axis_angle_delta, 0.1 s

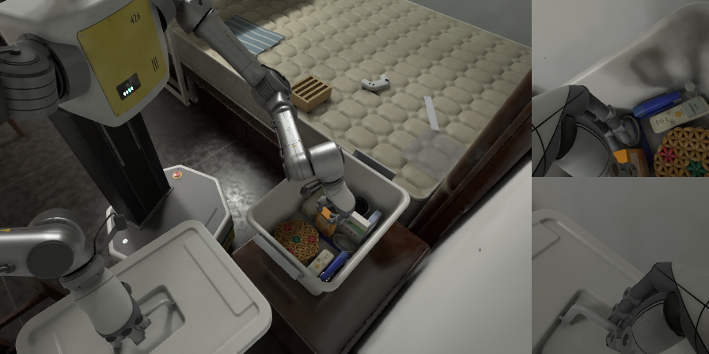R 413 -457 349, 0 0 -100, 89 -45 0, 3, tips 17 40 134, 25 59 136, 7 59 135, -11 47 60. L 667 17 196, -30 13 -94, -94 11 31, 24, tips 15 -31 135, 25 -71 136, 7 -71 136, -11 -43 72. Base. Camera 689 -494 993, -24 56 -79, 91 41 1

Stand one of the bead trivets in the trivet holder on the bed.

right position: 0.0 0.0 0.1; rotation: 0.94 -0.33 -0.06 0.1; gripper: 0.0; thumb: 0.2 2.0 -0.8; index: -0.2 -1.2 -0.5; middle: -0.1 -0.8 -0.4; ring: 0.0 0.0 0.0
left position: -0.1 -0.3 -5.6; rotation: -0.47 -0.66 0.58 0.5; gripper: 2.4; thumb: 0.0 0.0 0.0; index: 0.0 0.0 0.0; middle: 0.0 0.0 0.0; ring: 0.0 0.0 0.0
base: 0.0 0.0 0.0
